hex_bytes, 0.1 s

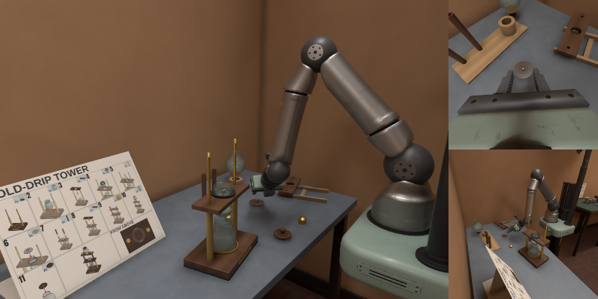R 137 474 1129, -14 63 76, 98 0 18, 42. Base. Camera 550, 0 27 96, 100 0 0

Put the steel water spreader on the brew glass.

7F17F487B8008008009EA800800800
